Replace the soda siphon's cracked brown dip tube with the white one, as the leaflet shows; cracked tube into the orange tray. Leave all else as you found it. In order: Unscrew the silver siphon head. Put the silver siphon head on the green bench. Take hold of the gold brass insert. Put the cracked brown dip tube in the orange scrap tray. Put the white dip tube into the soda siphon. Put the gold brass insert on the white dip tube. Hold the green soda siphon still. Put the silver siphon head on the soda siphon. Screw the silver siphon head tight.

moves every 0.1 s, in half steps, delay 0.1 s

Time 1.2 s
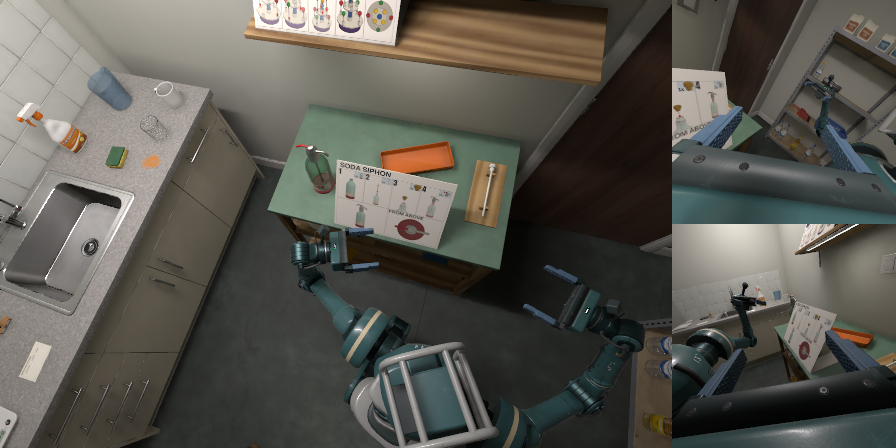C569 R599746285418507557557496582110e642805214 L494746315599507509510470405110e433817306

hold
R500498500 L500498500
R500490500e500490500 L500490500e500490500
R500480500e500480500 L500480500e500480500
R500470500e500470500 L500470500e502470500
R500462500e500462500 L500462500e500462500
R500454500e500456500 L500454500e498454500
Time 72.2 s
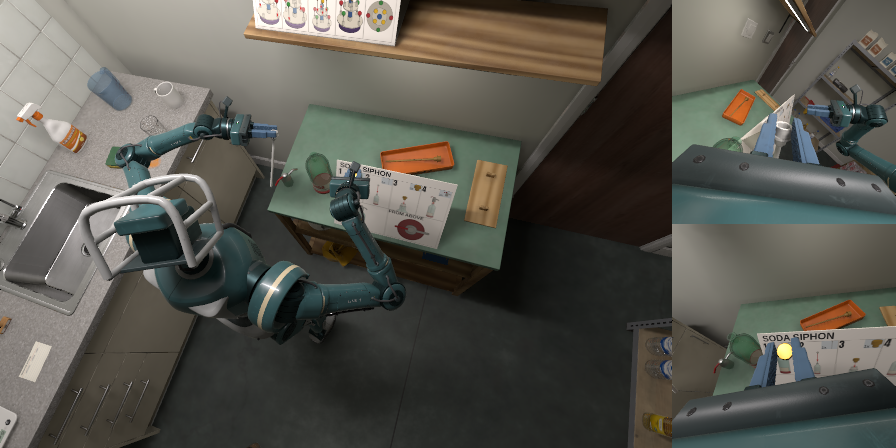C569 R481742376509559580599501488021e502761284 L421724405598521498507461408021e294731394

hold
hold
L515492506507500495500
L531484512517502490500
L548474518526502483500
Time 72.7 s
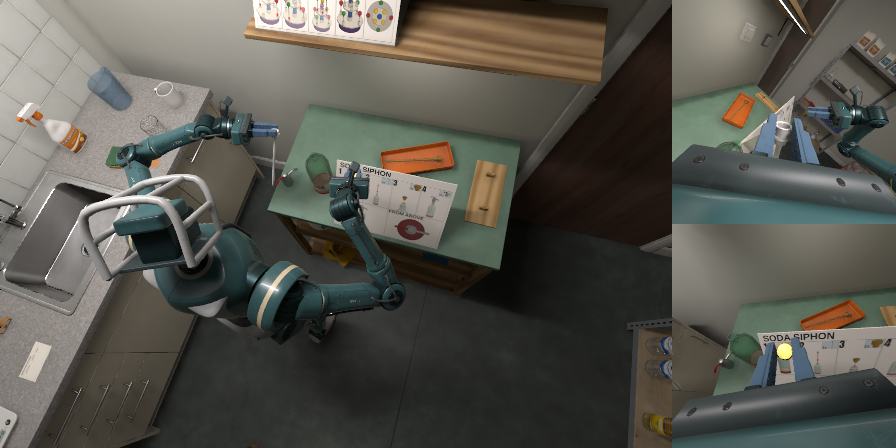C569 R481742376509559580599500488021e502761284 L423722406598519499506464407021e295732394

L562466522533500478500
L568464524535498476500
L566466524535498476500
L552474521530498482500
L536482515522496487500
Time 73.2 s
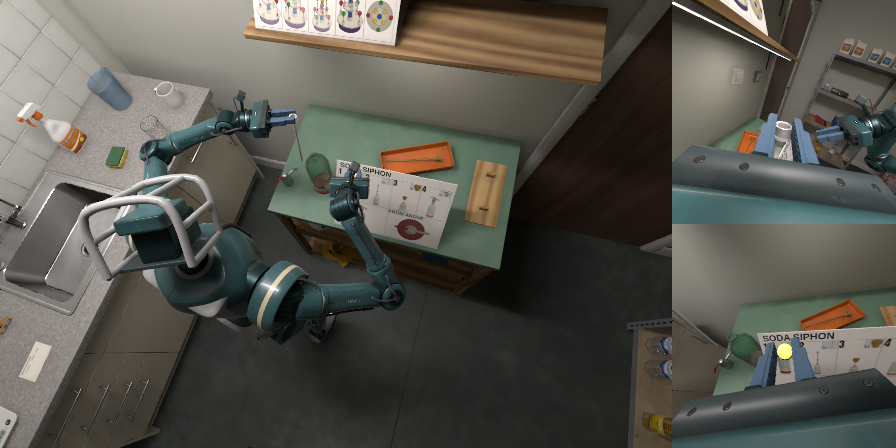C569 R481742376509559580599500488021e502761285 L439714411600498501501493400021e311737400

L517490508
L504496502
L500498500500500500500
L500500500
hold
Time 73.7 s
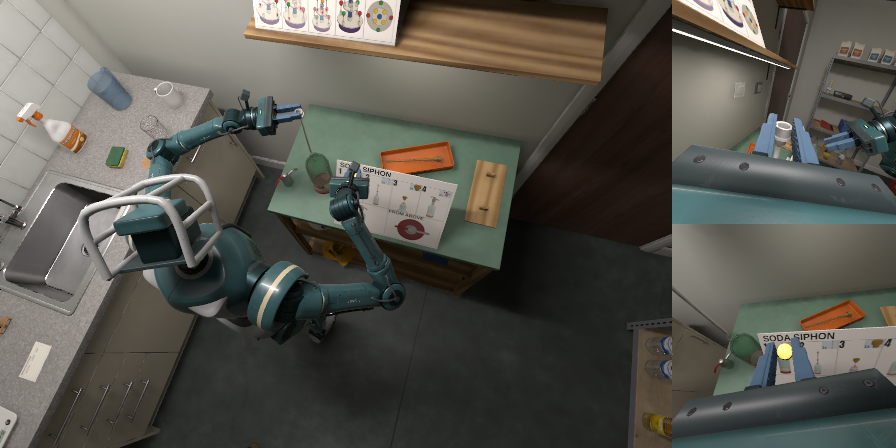C569 R481742376509559580599500488021e502761284 L443712413600494502502500400021e316738402

hold
L498504500500500498500
L496510500499500496500
L496516500497500496500
L498524500499500496500
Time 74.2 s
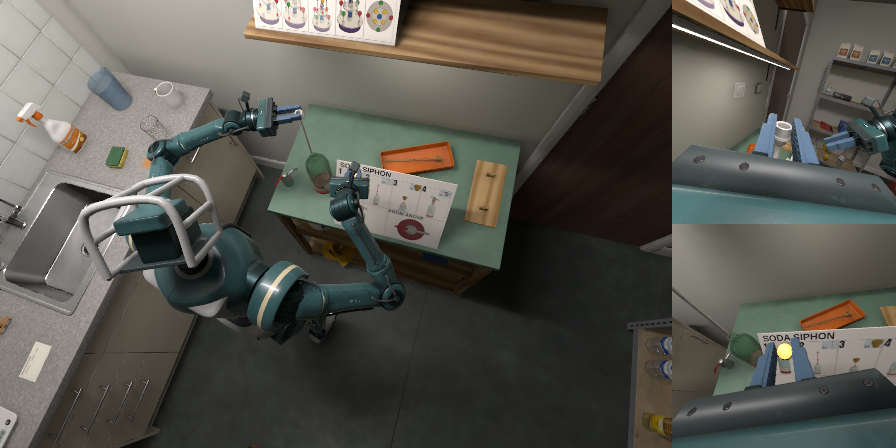C569 R481742376509559580599500488021e502761284 L442713413600492502502499400021e316739401

L498536500
L500548500
L500568498
L500590498
L500600498
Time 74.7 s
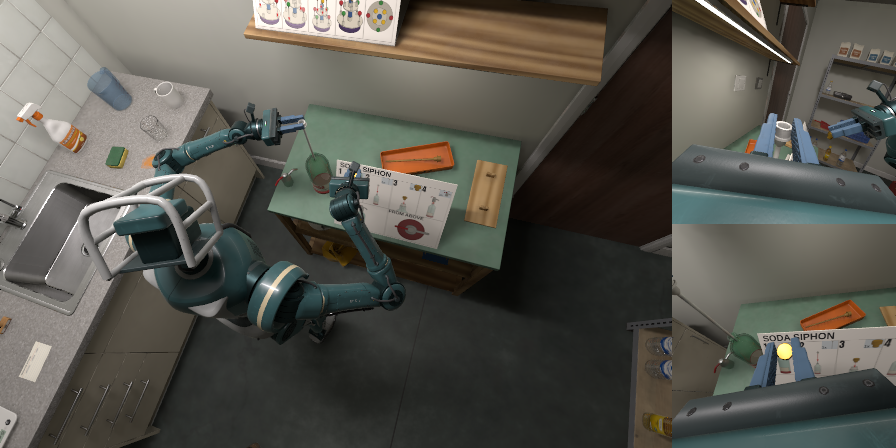C569 R481742376509559580599500488021e502761284 L442727413600490502502499400021e315749398

L502602498
L502602498
L500600498
L500590500500500502500
L500576500
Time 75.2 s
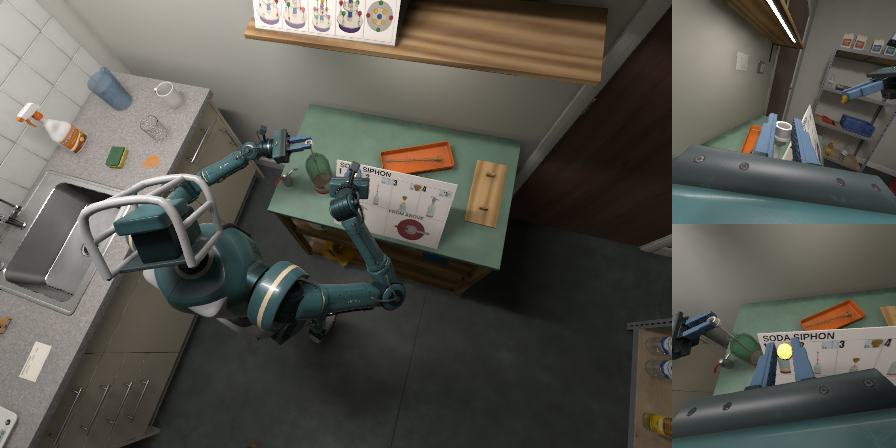C569 R481742376509559580599500488021e502761284 L442754413599490502502498400021e319774383

L500556498
L500540498
L500532500
L500530500
L500524500
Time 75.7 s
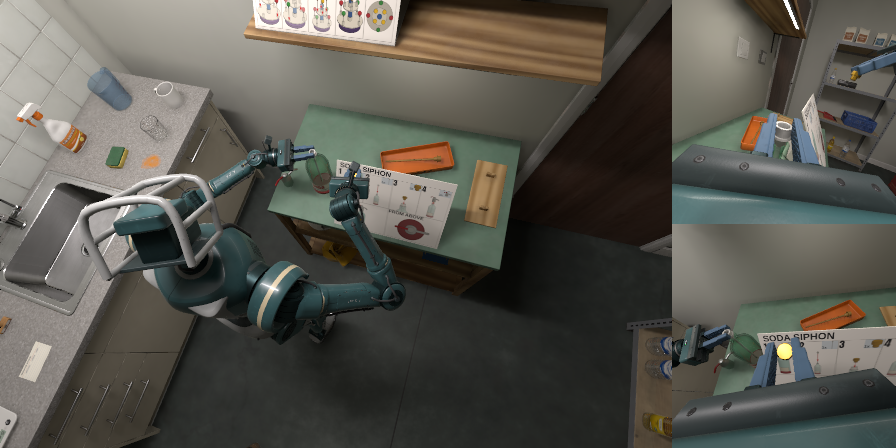C569 R481742376509559580599500488021e502761284 L442766413599490502502498400021e322782374

L500516500
L500508500
hold
hold
L500508500500500502521
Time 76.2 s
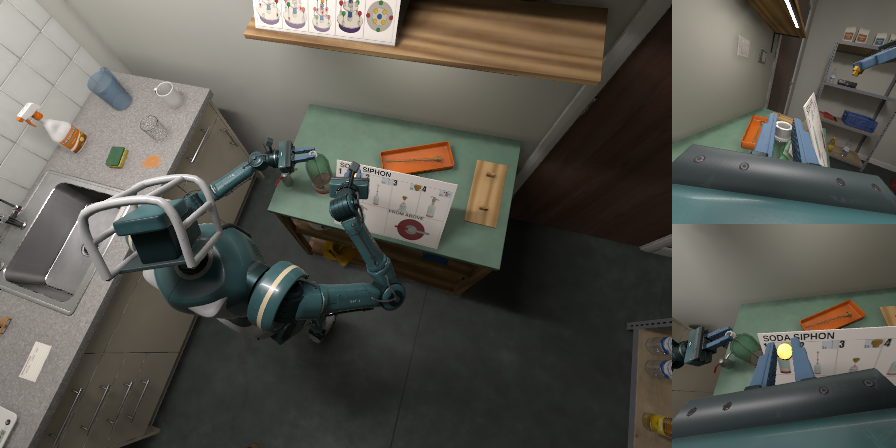C569 R481741376509559580599500488021e502761284 L442769413599489503502499400021e324784372

hold
hold
hold
R498500502 L500498500
R487504506498498500500 L490494499
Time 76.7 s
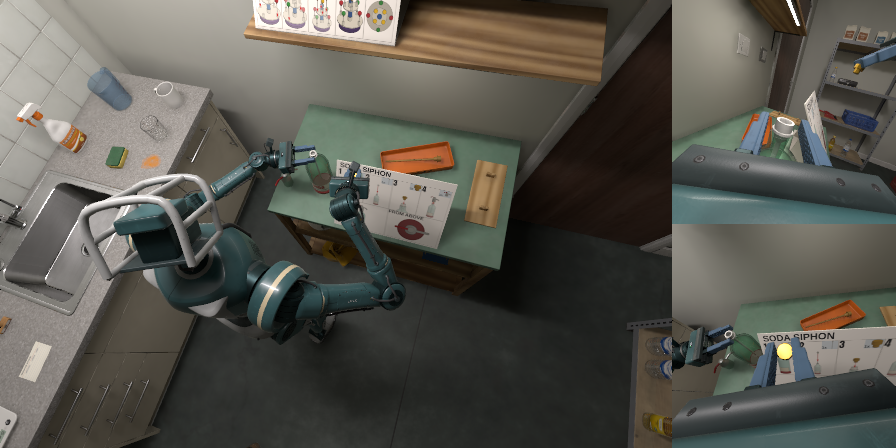C569 R481742376509559580599500488021e502761284 L442770413599490503502498400042e323784372

R470508516494496501500 L478488499
R448516532490494501500 L462480499
R428524547490492501500e472506577 L450474500498500500503
R420530559492490503500e462512580 L450480500496502503500
R417536564491488505500e458512575 L456490501491502511521
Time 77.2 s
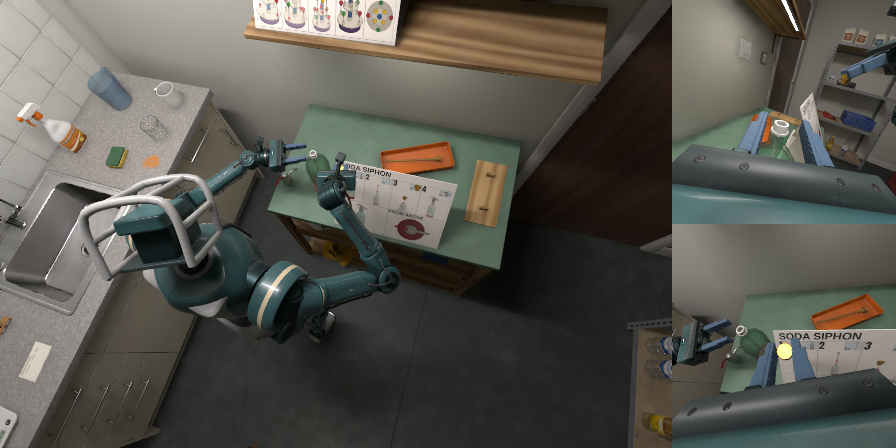C569 R470745383505564576600501493021e499761296 L434766413599490503503498400045e316782372

R421540567490486503500e457508571 L464506502483502522500
R423542565490486499500e453504567 L468520502474500533500
R426544561488488497500e454500563 L469532504469498542500
R433542552486490496500e455498557 L471540506466494548500
R453530537488492497500 L475546507466490550500
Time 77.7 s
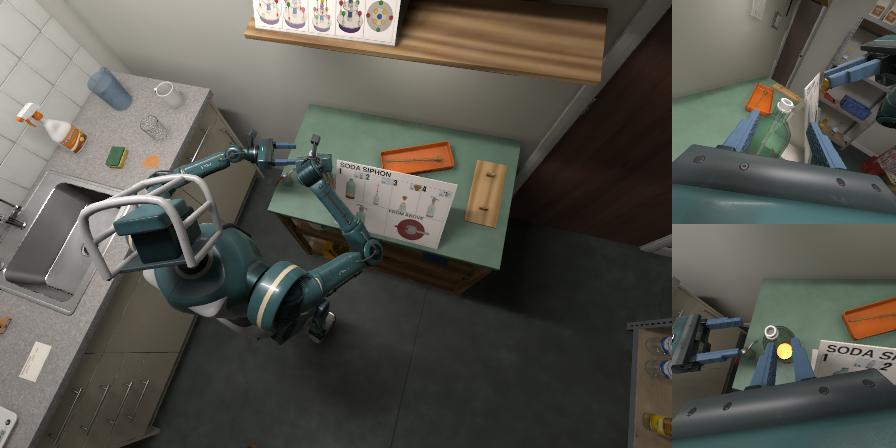C569 R447758402496573568600501505021e486763316 L424771413598521501506478403066e300763383

R473520523492496499500 L477548503466488550500
R489510511498498500500 L477552503467486552500
L475552505471484553500
L475552505475480553500
L473552503477478554500
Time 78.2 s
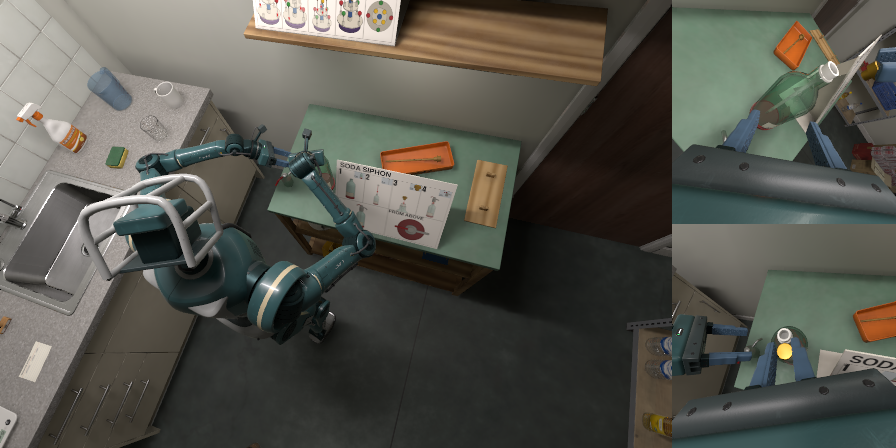C569 R441761406495576565600500508021e481762322 L417785415576565501534461415066e301747393

L471550503479478552500
L467552504483478552500
L465552504485476553500
L463550504489474553500
L463548506491474553500
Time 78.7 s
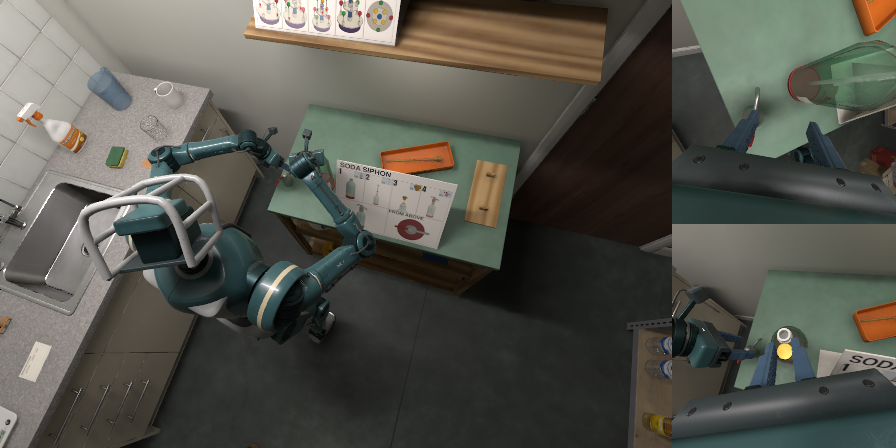C569 R441761406495576565600500508021e481762322 L409799416536593501569474432066e313745399

L463544506494474550500
L471534505495480538500
L482522502497488526500
L490510501500494514500
L498502500
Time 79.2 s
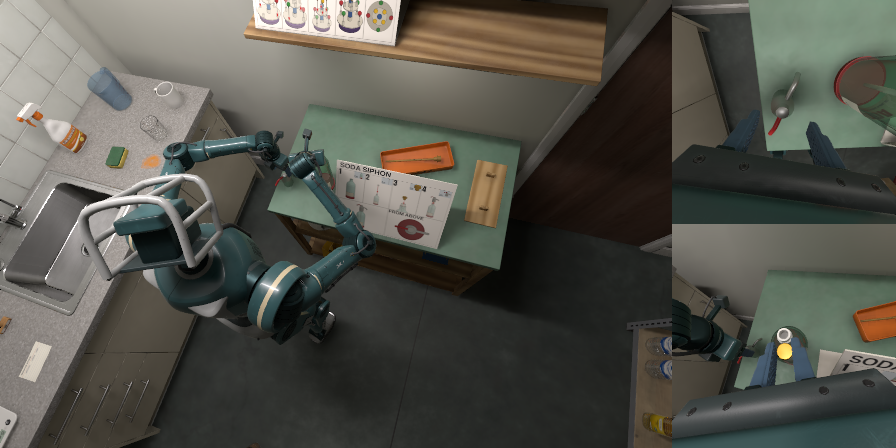C569 R442761406495576565600500508021e481762322 L401808417500600500585500447066e327745402

L500500500500500500500
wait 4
R500498500
hold
hold
hold
R499502506
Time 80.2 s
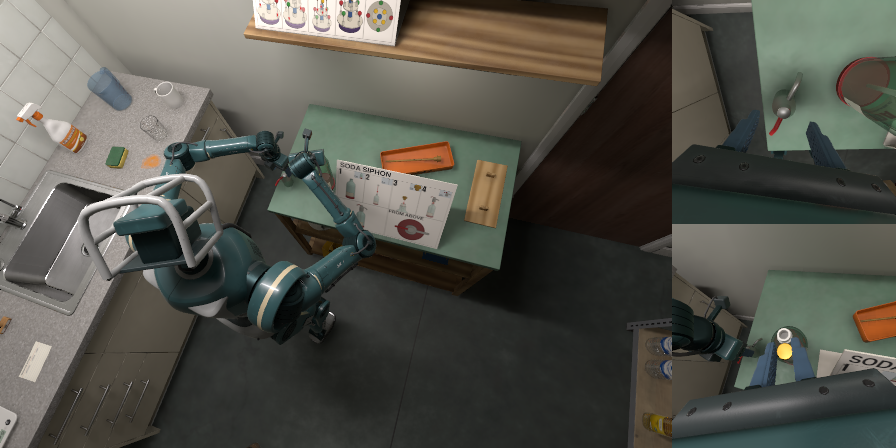C569 R442761406495576565600500508021e481762322 L401808417500600500585500447066e327745402

R498504514
R495508526498500500500
R494512535
R496514534
R499514528
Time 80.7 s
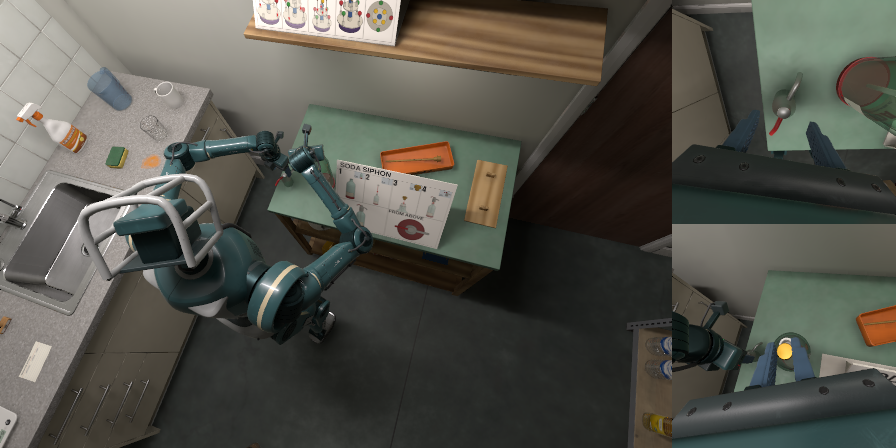C569 R441763412495577564600500508021e479761325 L401808417500600500585500447066e327745402

R498516514
R498518504
R500518500
R500514500
R500510500
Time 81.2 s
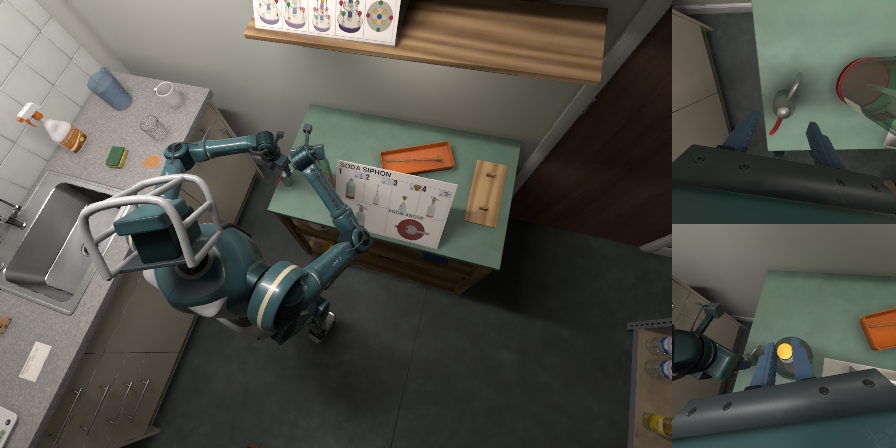C569 R440768415495577564600500508021e478762325 L401808417500600500585500447066e327745402

R500506500
R500504500
R500502500500500500519
hold
hold
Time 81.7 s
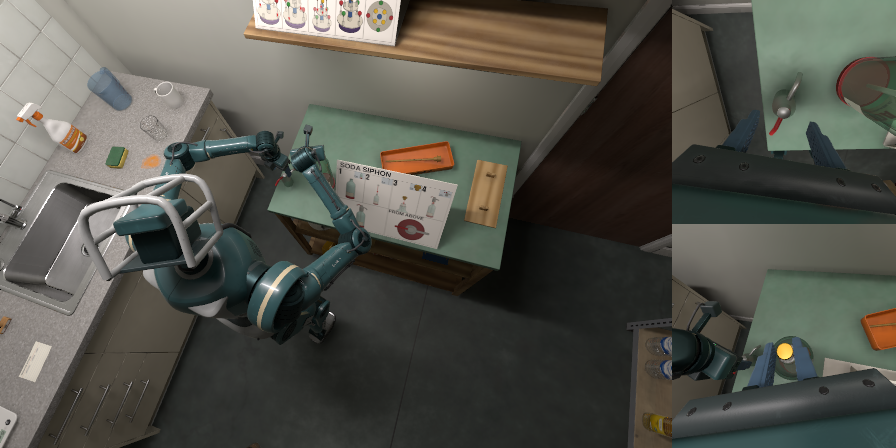C569 R440769415495577564600500508029e478763324 L401808417500600500585500447066e327745402

hold
hold
hold
R500490498
R501478494
R501462490500500500503
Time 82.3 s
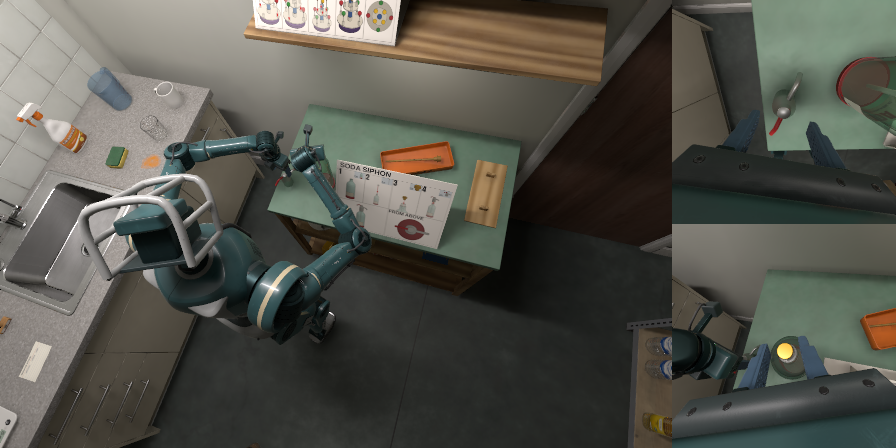C569 R440768415495577564600500508040e478763325 L401808417500600500585500447066e327745402

R501454488
R500458484500500496500e501488508
R497472479503500492540
R489498472508500485540
R484526466513502475540
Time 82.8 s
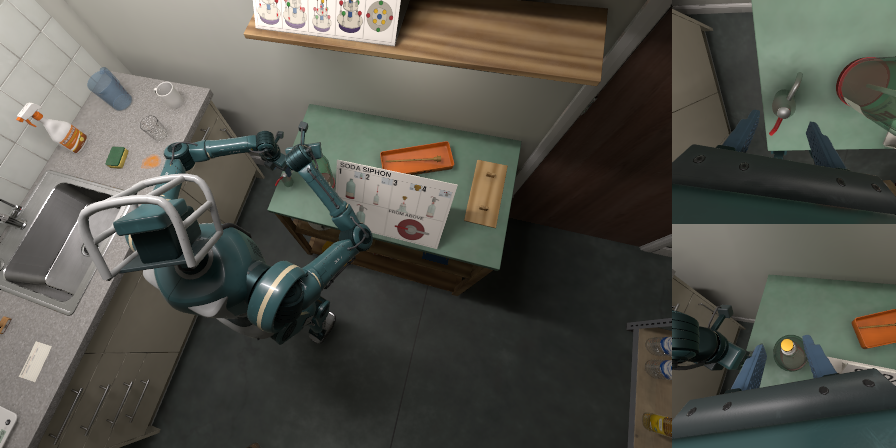C569 R440759411497576565600497508052e479759326 L401808417500600500585500447066e327745402

R481558455518508468540
R480580451523512464540
R480594451528516471500
R481600455535522480500e482570437
R488604466543524493500
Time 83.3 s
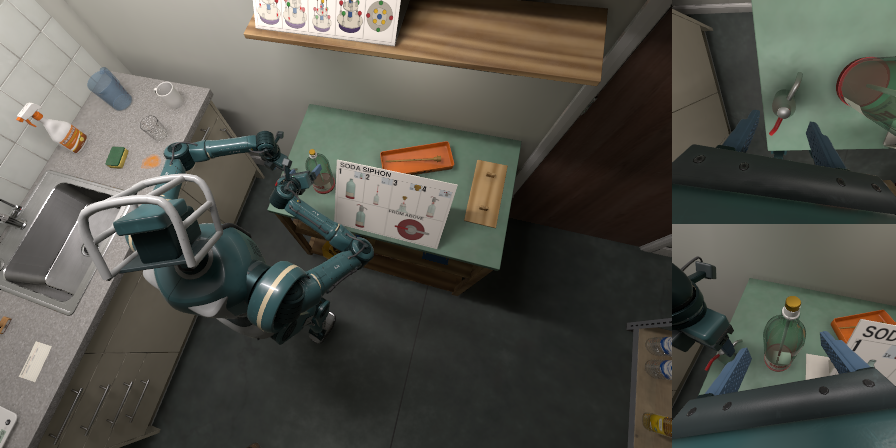C569 R435778398525557578594468493101e479769317 L401808417500600500585500447066e327745402

R493604477550524506500
R499598492554522521500
R503588504553516529500
R505566511541508525500
R502540512526502519500
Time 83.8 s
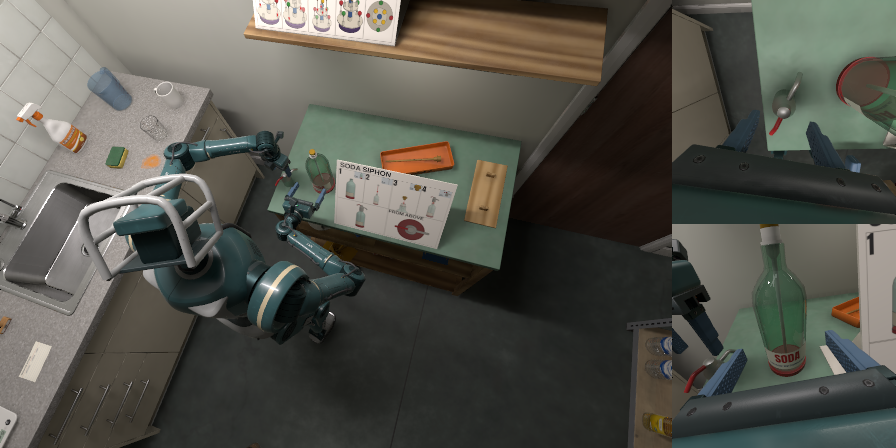C569 R433803395537526589593487465110e471785299 L401808417500600500585500447066e327745402

R503516508513500512500
R502504502
R502500500
hold
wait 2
R506502515 L500510498500500500494
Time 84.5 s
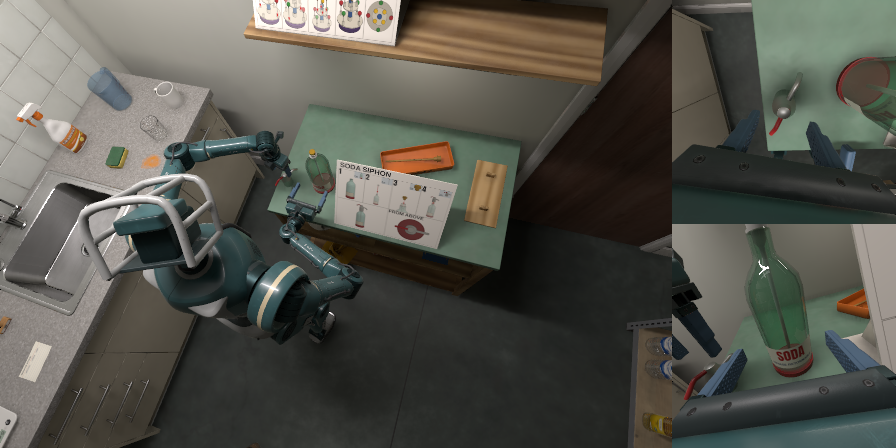C569 R434808396535518592593500464110e470787296 L401808417500600500585500447066e327745402

R514504534500502500500 L500522498
R523508559 L500540500
R529512574 L500554502
R531514576 L500562500
R528512568500500500500 L500560500
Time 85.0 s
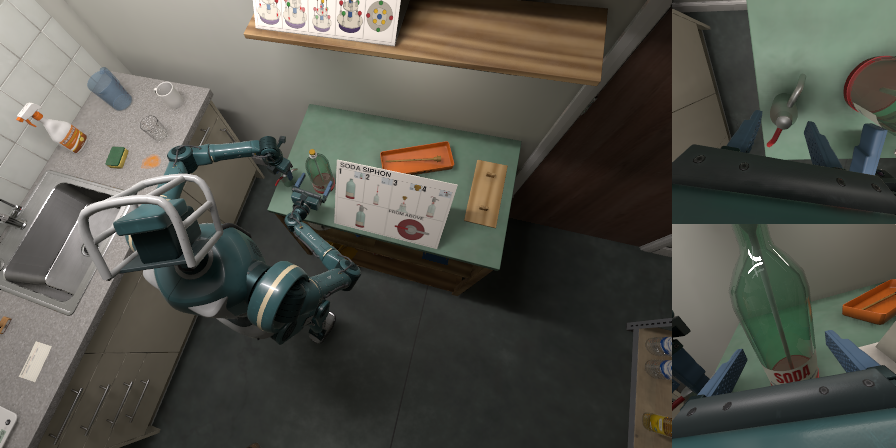C569 R439810410537518591593500463110e468785303 L401818417500600500585500447060e328749401

R520508549 L500550500
R510504530 L500538500
R504502513500500500500 L500524500
R501500504 L500514500
L500506500
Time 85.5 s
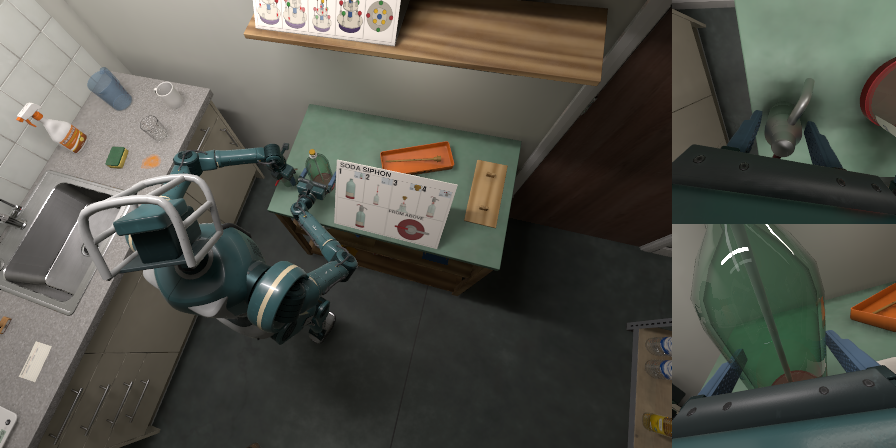C569 R443812419537518591593500463110e465783310 L402829417500600500585500447060e331754399

hold
hold
R500500500500500500470 L500500500500500500472
hold
hold
hold
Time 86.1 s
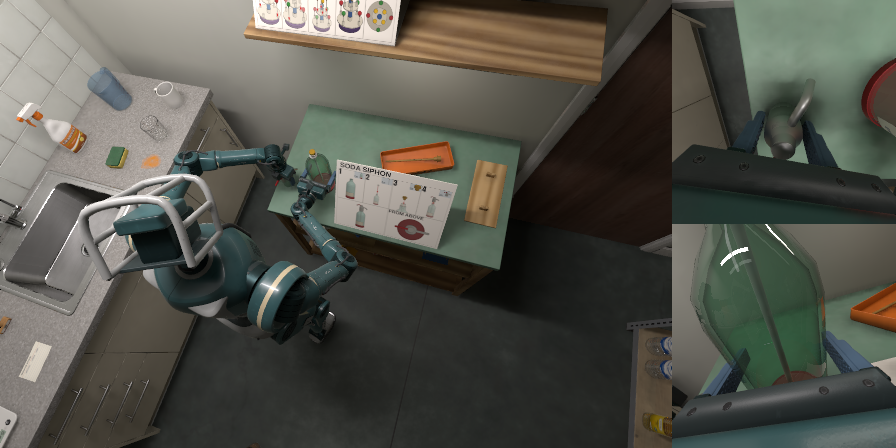C569 R443812419537518591593500463097e465783310 L402829417500600500585500447047e331754398

hold
hold
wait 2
L500484500
L502468500
L506452503500502498500
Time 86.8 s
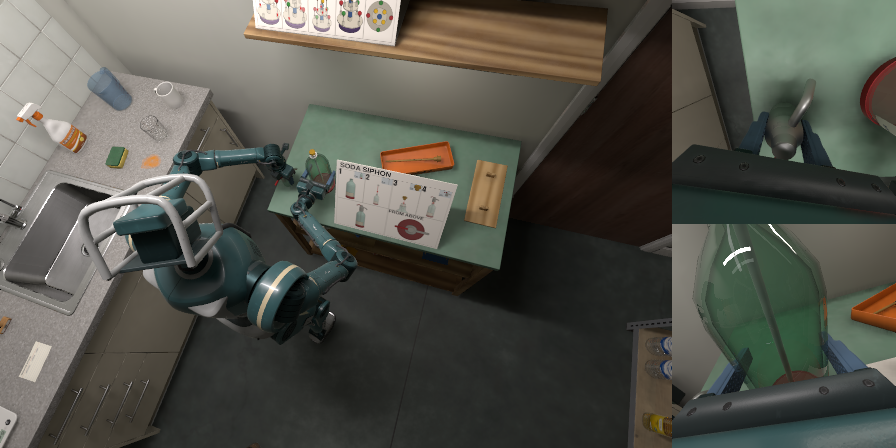C569 R443812419536518591593500463094e465783310 L401827417500600500585500447043e330754399

L510438503502508498500
L518416504505520495500
L530398504509534491500
L540388505511546489500e504446519
Re505496505 L546386506509556491500
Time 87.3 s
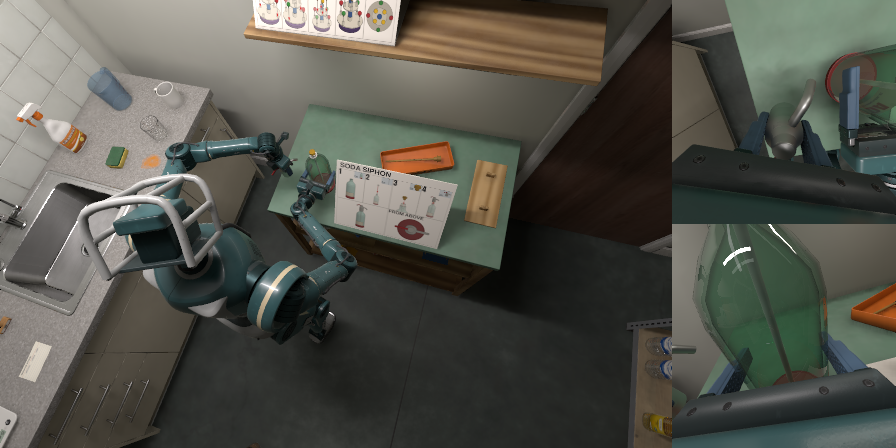C569 R443812419536517591593500463094e465783310 L406805418506600505573499432043e328746402

L548388506507560495500
L550390502506560499500
L555390497504560502500
L557396493501560508500
L558404487497554512500
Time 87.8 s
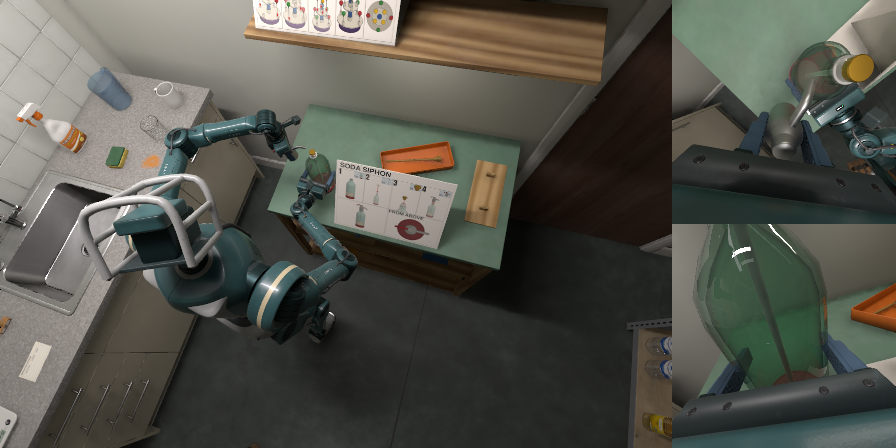C569 R443812419537517591593500463094e466783311 L420775418511599505525502403043e337731405

L557416481496546516500
L542442483496532514500
L528464487499518510500
L513484494500508504500
hold
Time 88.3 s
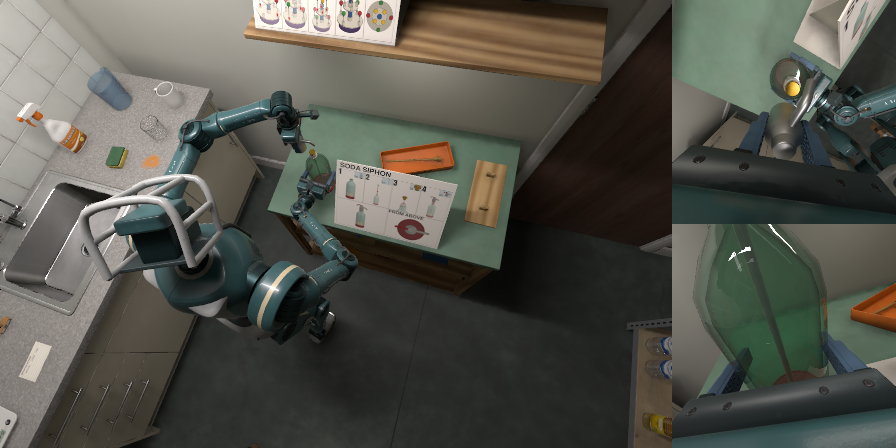C569 R443812419537517591593500463094e466783311 L431758414500600500492500400043e356719403

hold
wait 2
L508500499
L518502498
L533506496
L541510493
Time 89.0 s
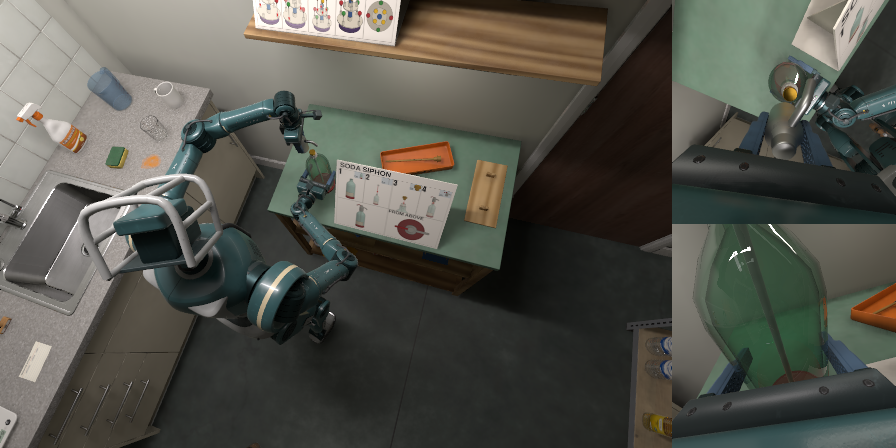C569 R443812419537517591593500463094e466783311 L433759413500600500492500400043e359719402

L535514494
L523520497
L510528497500500500500
L502534498
L500532500
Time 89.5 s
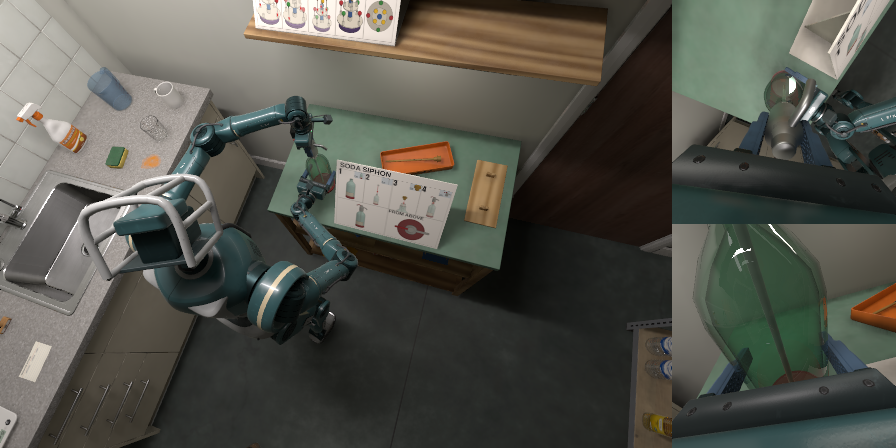C569 R443812419537517591593500463094e466783311 L440765412500600500492500400043e366720399

L500526500
L500522500
L500518500
L500512500
L500508500
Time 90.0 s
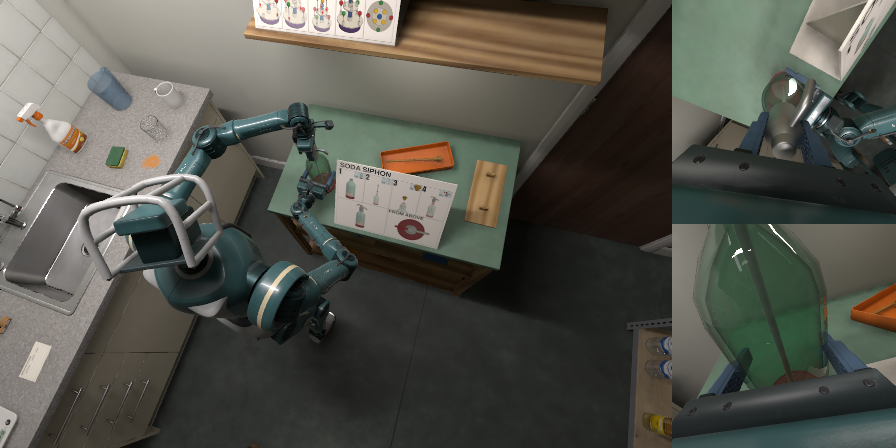C569 R443812419536517591593500463094e466783311 L440771412500600500492500400043e366724400

hold
hold
L498502500500516500500
L498502500500534500500
L498502502500556500500
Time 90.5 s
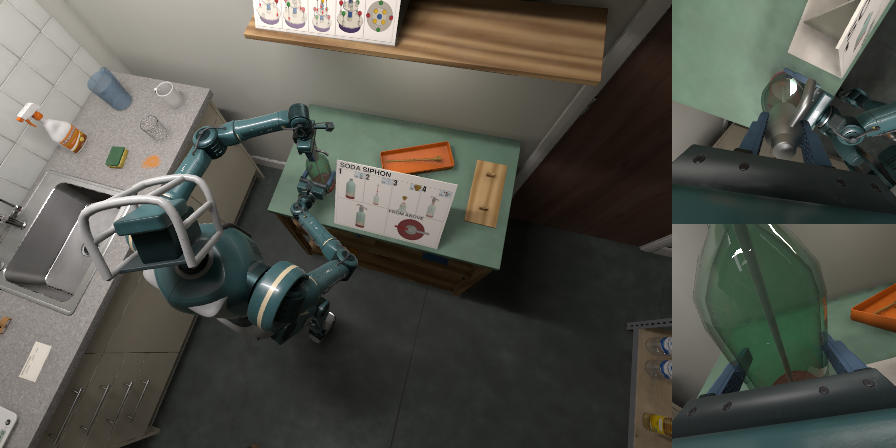C569 R443812419537517591593500463094e466783311 L440772412500600500484500401043e366724400

L498502502500576500500
L498502500500584500500
L498502500500584500500
L498504500500584500500
L498504500500586500500
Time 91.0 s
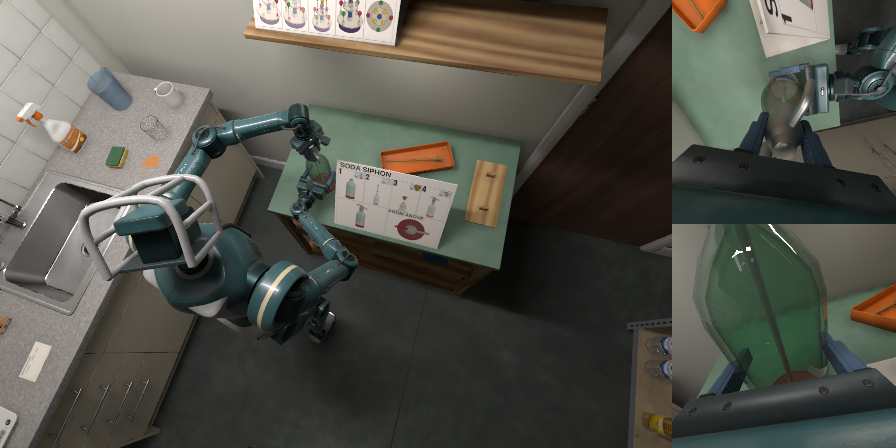C569 R443812419537517591593500463094e466783311 L440772412500600500424500435043e366724400

L498504500500586500500
L498504502500582500500
L498504502500568500500
L498504500500548502515
L498504500500526502500
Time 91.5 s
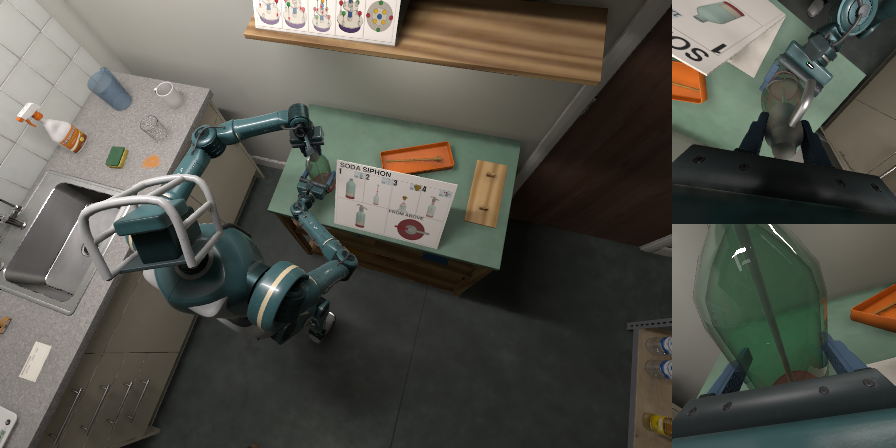C569 R443812419537517591593500463094e466783311 L440772412500600500400500500043e366723400

L500502500500510500500
hold
hold
hold
L502468500
L502434500
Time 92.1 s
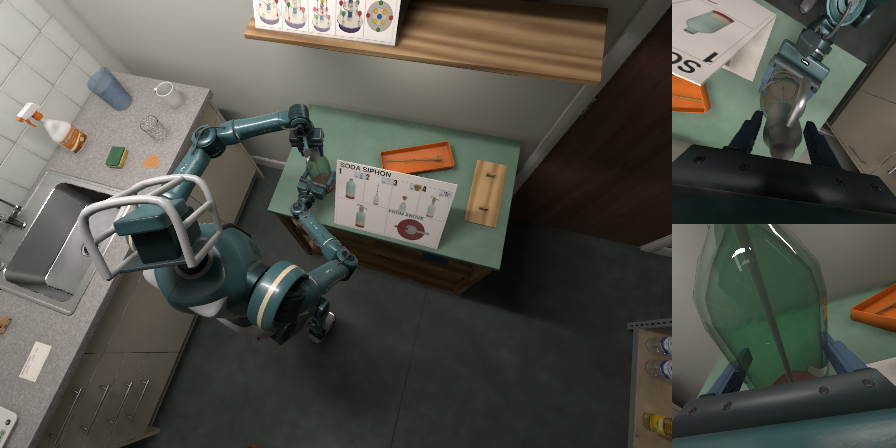C569 R443812419537517591593500463094e466783311 L440772412500600500400500508058e366723400

L504422500502500496500
L506428503505500493460
L517450510509500489460
L532474516512500487460
L545500514512500485460
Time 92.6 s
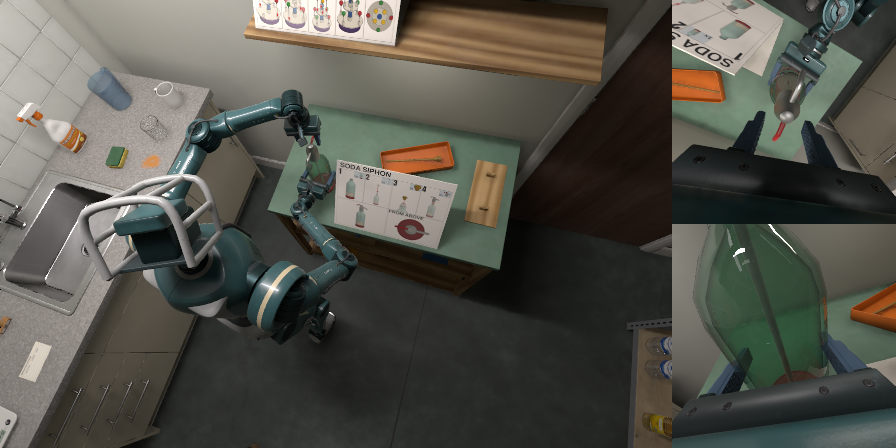C569 R443812419537517591593500463094e466783311 L442755413505600504400505508047e366714399

L550516506512500485462
L540534487512500487500
L524548467510500487500
L500552450
L477546443
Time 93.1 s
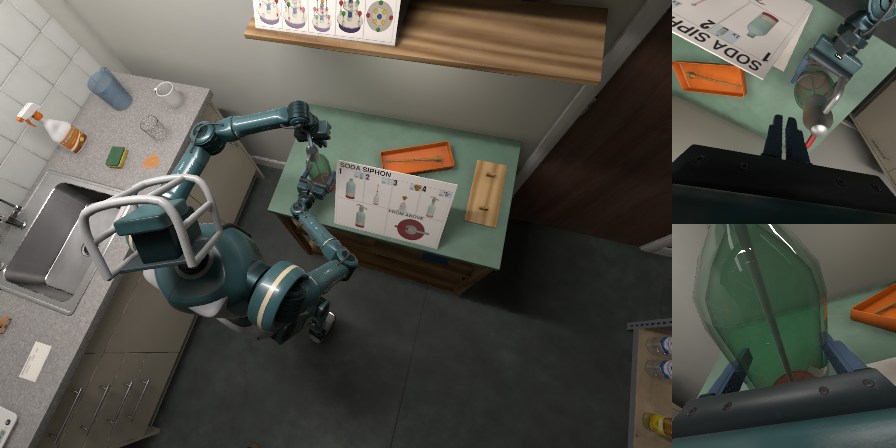C569 R443812419537517591593500463094e466783311 L452759412516598513402515509006e368718399

L450526447498492498500
L427510459496482498500
L414502491494478497500
L416500524494478497500
L435502556494478497500
